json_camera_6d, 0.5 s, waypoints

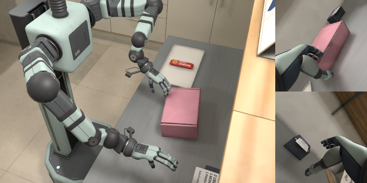R 88 250 930, 61 71 34, 69 -27 -66, 81, tips 13 -11 103, 18 89 104, 3 90 105, -11 90 102. L 100 4 1261, 22 82 54, -78 -19 60, 59, tips 13 -5 104, 18 -75 105, 4 -77 106, -11 -74 102. Base. Camera 1779, -1 -72 -69
{"right": {"position": [0.088, 0.250, 0.930], "rotation": [0.379, -0.646, 0.663, 0.695, -0.275, -0.665], "gripper": 0.081, "thumb": [0.013, -0.011, 0.103], "index": [0.018, 0.089, 0.104], "middle": [0.003, 0.090, 0.105], "ring": [-0.011, 0.090, 0.102]}, "left": {"position": [0.100, 0.004, 1.261], "rotation": [-0.593, 0.547, -0.591, -0.775, -0.189, 0.602], "gripper": 0.059, "thumb": [0.013, -0.005, 0.104], "index": [0.018, -0.075, 0.105], "middle": [0.004, -0.077, 0.106], "ring": [-0.011, -0.074, 0.102]}, "base": [0.000, 0.000, 0.000]}

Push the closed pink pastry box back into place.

{"right": {"position": [0.089, 0.250, 0.931], "rotation": [0.379, -0.645, 0.663, 0.695, -0.274, -0.664], "gripper": 0.081, "thumb": [0.012, -0.011, 0.103], "index": [0.018, 0.088, 0.104], "middle": [0.003, 0.089, 0.105], "ring": [-0.011, 0.090, 0.102]}, "left": {"position": [0.046, -0.010, 1.290], "rotation": [-0.650, 0.519, -0.555, -0.735, -0.245, 0.632], "gripper": 0.057, "thumb": [0.013, -0.005, 0.104], "index": [0.018, -0.074, 0.105], "middle": [0.003, -0.074, 0.105], "ring": [-0.011, -0.075, 0.102]}, "base": [0.000, 0.000, 0.000]}
